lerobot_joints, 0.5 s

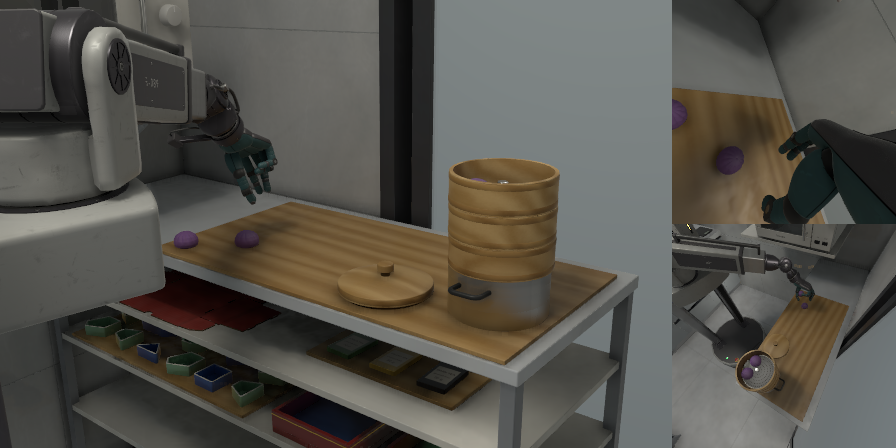R joints -45 78 81 -26 -43 11, 556 423 123, 21 -24 -95, 76 65 0, 58, tips 15 11 122, 24 84 123, 6 84 123, -9 32 78, -18 32 70. Torso joints 697. Base. Camera -195 -826 523, 57 76 -31, 79 -61 -2
{"j1.pos": -44.8, "j2.pos": 77.8, "j3.pos": 81.5, "j4.pos": -26.1, "j5.pos": -43.0, "j6.pos": 11.4, "grip.pos": 62, "thumb_x.pos": 14.6, "thumb_y.pos": 11.1, "thumb_z.pos": 122.0, "index_x.pos": 24.1, "index_y.pos": 83.9, "index_z.pos": 123.3, "middle_x.pos": 6.2, "middle_y.pos": 83.8, "middle_z.pos": 123.0, "ring_x.pos": -8.7, "ring_y.pos": 31.8, "ring_z.pos": 78.1, "little_x.pos": -18.4, "little_y.pos": 32.5, "little_z.pos": 70.3, "t1.pos": 696.5, "forward.pos": 0.0, "left.pos": 0.0, "turn_left.pos": 0.0}

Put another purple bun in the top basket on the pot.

{"j1.pos": -47.8, "j2.pos": 73.6, "j3.pos": 107.2, "j4.pos": -29.4, "j5.pos": -40.0, "j6.pos": 16.2, "grip.pos": 62, "thumb_x.pos": 14.6, "thumb_y.pos": 11.3, "thumb_z.pos": 122.0, "index_x.pos": 24.0, "index_y.pos": 83.5, "index_z.pos": 123.3, "middle_x.pos": 6.2, "middle_y.pos": 83.5, "middle_z.pos": 123.0, "ring_x.pos": -8.7, "ring_y.pos": 31.7, "ring_z.pos": 77.6, "little_x.pos": -18.0, "little_y.pos": 32.8, "little_z.pos": 70.7, "t1.pos": 696.6, "forward.pos": 0.0, "left.pos": 0.1, "turn_left.pos": 0.0}
